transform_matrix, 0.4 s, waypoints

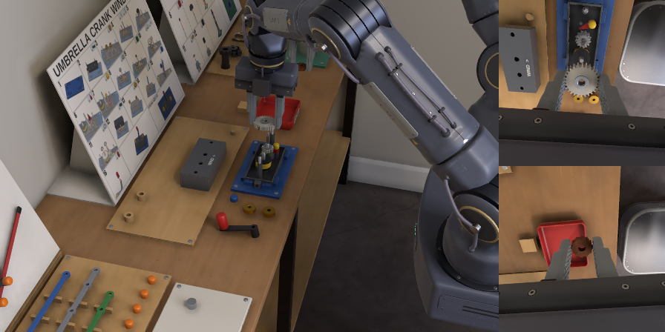R 494 -353 110, 0 0 -100, -100 -3 0, 26. L 498 -81 132, 0 0 -100, -100 -3 0, 40. Base. Camera 147 1218 1010, 23 -77 -59, -96 -29 1
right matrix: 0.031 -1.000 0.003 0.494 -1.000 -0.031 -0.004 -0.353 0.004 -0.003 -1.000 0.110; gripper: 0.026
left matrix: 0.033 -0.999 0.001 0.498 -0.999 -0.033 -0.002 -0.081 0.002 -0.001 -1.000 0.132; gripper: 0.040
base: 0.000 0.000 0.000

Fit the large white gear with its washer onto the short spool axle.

right matrix: 0.031 -1.000 -0.005 0.494 -1.000 -0.031 -0.001 -0.353 0.001 0.005 -1.000 0.110; gripper: 0.017
left matrix: 0.042 -0.999 -0.006 0.499 -0.999 -0.042 0.003 -0.081 -0.004 0.006 -1.000 0.104; gripper: 0.031
